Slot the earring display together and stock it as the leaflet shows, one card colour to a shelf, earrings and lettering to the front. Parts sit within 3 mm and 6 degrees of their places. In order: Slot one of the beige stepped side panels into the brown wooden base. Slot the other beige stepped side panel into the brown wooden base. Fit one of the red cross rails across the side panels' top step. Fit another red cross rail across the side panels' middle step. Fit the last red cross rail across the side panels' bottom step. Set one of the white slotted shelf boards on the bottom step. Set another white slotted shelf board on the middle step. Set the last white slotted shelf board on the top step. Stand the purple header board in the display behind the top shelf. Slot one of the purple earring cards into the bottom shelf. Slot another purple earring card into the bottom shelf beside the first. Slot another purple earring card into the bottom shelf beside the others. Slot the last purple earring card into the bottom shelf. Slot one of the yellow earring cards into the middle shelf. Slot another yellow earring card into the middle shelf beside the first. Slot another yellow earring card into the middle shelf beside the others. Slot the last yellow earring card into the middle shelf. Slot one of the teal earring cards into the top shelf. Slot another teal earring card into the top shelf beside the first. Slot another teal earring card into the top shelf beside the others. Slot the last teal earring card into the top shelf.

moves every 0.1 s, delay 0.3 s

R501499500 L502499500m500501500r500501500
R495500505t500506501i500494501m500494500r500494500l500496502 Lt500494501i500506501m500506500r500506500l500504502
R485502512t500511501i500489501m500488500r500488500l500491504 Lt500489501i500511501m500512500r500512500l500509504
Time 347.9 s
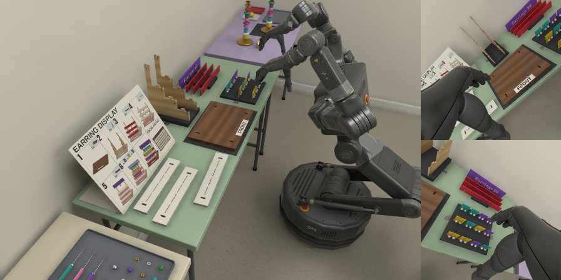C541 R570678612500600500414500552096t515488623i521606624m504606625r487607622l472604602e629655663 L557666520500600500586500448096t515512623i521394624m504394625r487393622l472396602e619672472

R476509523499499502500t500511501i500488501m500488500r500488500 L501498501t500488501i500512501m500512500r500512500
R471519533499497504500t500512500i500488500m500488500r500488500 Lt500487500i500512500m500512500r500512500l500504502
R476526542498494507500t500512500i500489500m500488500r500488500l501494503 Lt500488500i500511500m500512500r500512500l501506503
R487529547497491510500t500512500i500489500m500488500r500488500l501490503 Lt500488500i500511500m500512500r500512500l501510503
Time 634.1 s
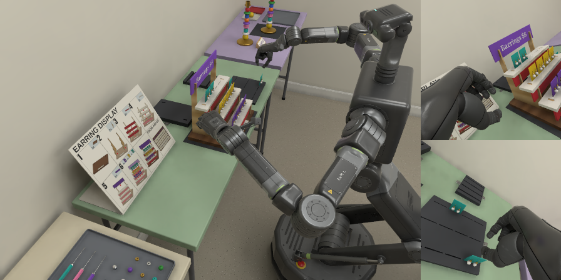C541 R564712640484598507415482549008t515530624i515563626m507544574r490540566l479539560e672666627 L501689485495582557553550432030t515475625i521430626m504431625r487430621l472428609e563682384

R499515499e495499501
R499507499500500500500e498500500
R500502500e500502500
hold
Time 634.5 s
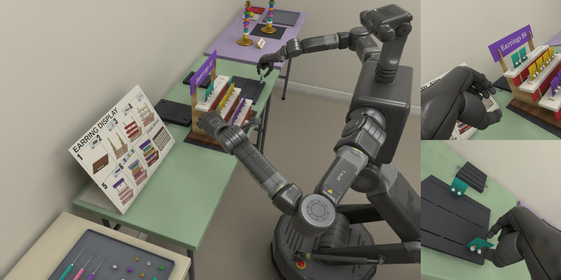C541 R567728644483598507415482549008t515530624i515563626m507544574r490540566l479539560e674670627 L501689485495582557553550432030t515475625i521430626m504431625r487430621l472428609e563682383

hold
hold
hold
hold
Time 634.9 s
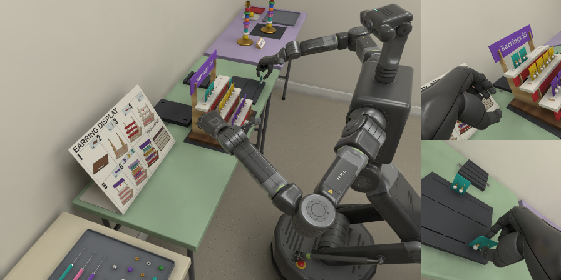C541 R567730644483598507415482549008t515530624i515563626m507544574r490540566l479539560e673670627 L501690485495582557553550432030t515475625i521430626m504431625r487430621l472428609e563682384

Rt500505500i500494500
hold
Rt500505500i501494500
Rt500504500i501494500
Rt500504500i501494500
Rt500504500i501494499
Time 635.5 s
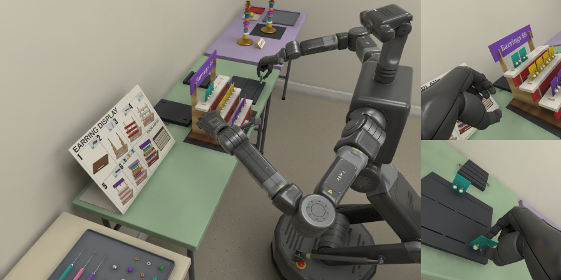C541 R567730644483598507415482549003t515534624i516559626m507544574r490540566l479539560e673670627 L500690485495582557553550432030t515475625i521430626m504431625r487430621l472428609e563682384

Rt500504500i500498499
Rt500505500
R501499499t500502499i500495499
Rt501505498i502490497m500500499r500500498l500501499
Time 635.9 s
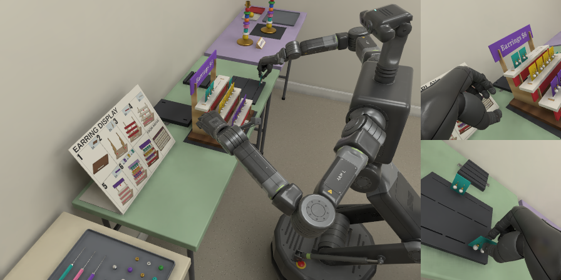C541 R567730644483598507415482549000t515538624i517554626m507544574r490540566l479539560e673670627 L500690485495582557553550432030t515475625i521430626m504431625r487430621l472428609e563682384

R501491500t501508496i503485495m500500497r500500497l501500497
R501476500t501510496l501500497
R497461494i502486495m500500497r500500497l501501497
R491452484i501488495m500500497r500500497l501500497
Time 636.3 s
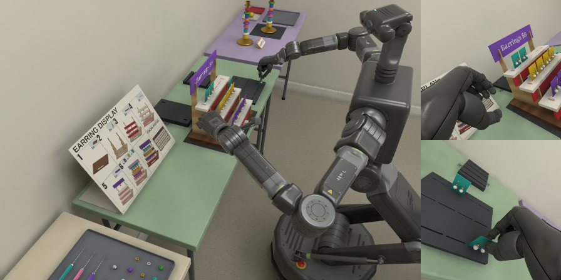C541 R567730644483598507415482549000t515540624i516553626m507544574r490540566l479539559e673670627 L500690485495582557553550432030t515475625i521430626m504431625r487430621l472428609e563682384

R483454473t502511496m500500497r500500497l500500498
R477458466m500500497r500500497l500500498
R474463461e470486501
R472465459t503510497m500500497r500501497l500501498
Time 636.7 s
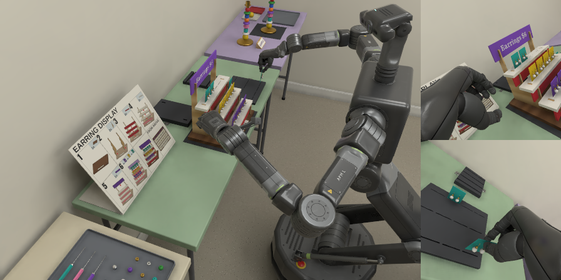C541 R565717642483598507415482549000t514540624i518551626m507544570r490540562l479540555e673667627 L501689485495582557553550432030t515475625i521430626m504431625r487430621l472428609e563682384

R471467458
R469470458m500500497l500501498
R468472458
R467474457m500501498r499501499l500501499
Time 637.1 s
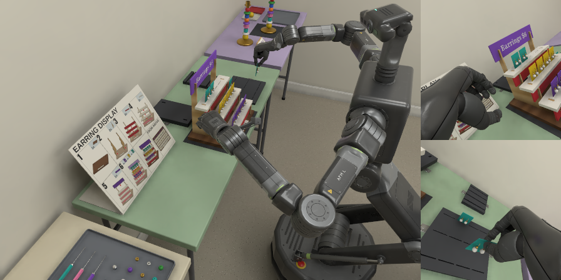C541 R556702628483598507415482549000t514540624i517552626m507544566r490540559l479540553e663662628 L500689485495582557553550432030t515475625i521430626m504431625r487430621l472428609e563682383

R466476457e452483486
R466478457e451482482
R465481457500500499500r500502499e453482479
R464483456e452486475
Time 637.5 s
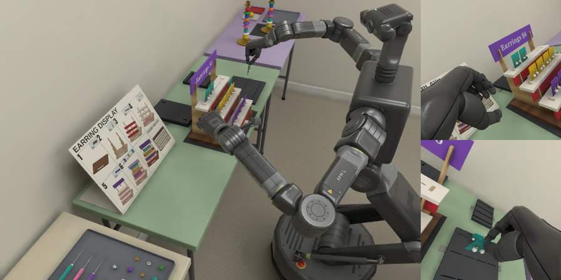C541 R544692613483598507415482549000t515540624i517552626m507544564r490541557l478541551e645658625 L500690485495582557553550432030t515475625i521430626m504431625r487430621l472428609e563682384

R462485456
R462488457t504511497
R461490457499500500500
R461492458
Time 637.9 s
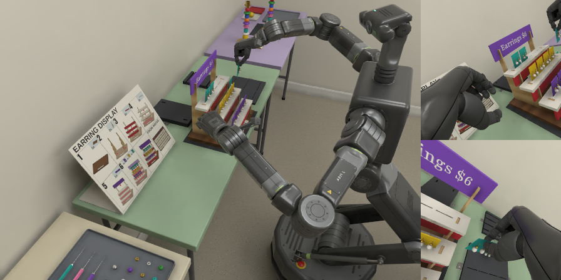C541 R528684594485599507414483549000t515540624i517552626m507545563r490543556l478541551e626651617 L500689485495582557553550432030t515475625i521430626m504431625r487430621l472428609e563682384

R465496462
R472501469
R483506480
R493507491
